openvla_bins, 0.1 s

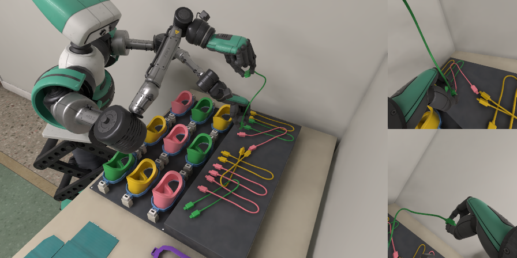R 150 -164 750, 46 75 46, 82 -16 -56, 3, tips 16 34 124, 16 60 125, 6 45 63, -10 43 56, -22 42 51. L 180 -20 996, 17 88 45, -91 32 -28, 4, tips 15 -33 124, 16 -59 125, 6 -45 63, -10 -42 56, -22 -42 51. Base. Camera 740, 0 -74 -67

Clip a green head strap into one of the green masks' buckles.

128 128 128 128 128 128 1 128 128 128 128 128 128 128 128 128 128 128 128 128 128 128 128 128 128 128 128 128 0 128 128 128 128 128 128 128 128 128 128 128 128 128 128 128 114 131 127
